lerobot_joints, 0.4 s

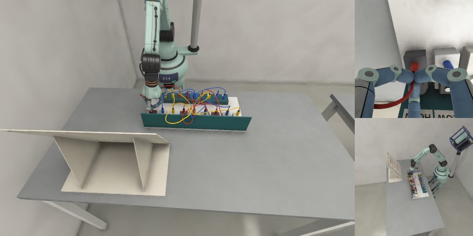R joints 9 26 99 -8 43 -47, 491 -114 72, 4 -12 -99, 73 68 -6, 2, tips 0 -9 132, 7 4 133, -8 5 132. Torso joints 255. Base. Camera 1130 -36 688, -67 6 -74, 11 99 -2
{"j1.pos": 9.5, "j2.pos": 26.2, "j3.pos": 99.2, "j4.pos": -7.6, "j5.pos": 42.8, "j6.pos": -46.9, "grip.pos": 1, "thumb_x.pos": 0.0, "thumb_y.pos": -9.2, "thumb_z.pos": 131.9, "index_x.pos": 7.3, "index_y.pos": 4.0, "index_z.pos": 132.9, "middle_x.pos": -8.0, "middle_y.pos": 5.3, "middle_z.pos": 132.5, "t1.pos": 255.1, "forward.pos": 0.0, "left.pos": 0.0, "turn_left.pos": 0.0}

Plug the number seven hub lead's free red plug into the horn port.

{"j1.pos": 9.5, "j2.pos": 27.6, "j3.pos": 99.3, "j4.pos": -7.7, "j5.pos": 41.8, "j6.pos": -46.7, "grip.pos": 0, "thumb_x.pos": 0.0, "thumb_y.pos": 0.9, "thumb_z.pos": 125.8, "index_x.pos": -5.7, "index_y.pos": -3.0, "index_z.pos": 121.9, "middle_x.pos": 6.0, "middle_y.pos": -2.7, "middle_z.pos": 122.5, "t1.pos": 254.6, "forward.pos": 0.0, "left.pos": 0.2, "turn_left.pos": 0.0}
